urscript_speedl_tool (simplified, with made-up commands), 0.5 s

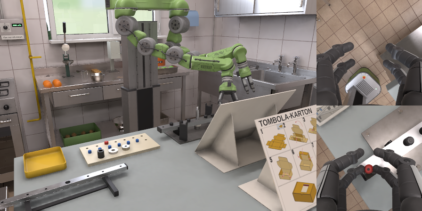R 378 465 1358, -5 87 -50, -100 0 10, 16, tips 18 -16 147, 18 16 146, -18 13 145, -18 -17 146. L 571 415 1593, 33 94 -6, -18 0 -98, 57, tips 18 37 146, 18 -36 147, -18 -36 147, -18 37 147. Base. Camera 554, 0 31 95, 100 1 0

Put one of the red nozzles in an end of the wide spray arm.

right: speedl(in_tool([0.031, -0.003, -0.037, 0.00, 0.00, 0.00]), a=5)
right: rq_move(205)
right: set_thumb([0.000, -0.009, 0.000])
right: set_index([0.000, 0.009, 0.000])
right: set_middle([0.000, 0.023, 0.005])
right: set_ring([0.000, -0.023, 0.005])
left: speedl(in_tool([0.000, 0.000, 0.000, 0.00, 0.00, 0.00]), a=5)
left: rq_move(138)
left: set_thumb([0.000, 0.000, 0.000])
left: set_index([0.000, 0.000, 0.000])
left: set_middle([0.000, 0.000, 0.000])
left: set_ring([0.000, 0.000, 0.000])
set_base([0.000, 0.000, 0.000])
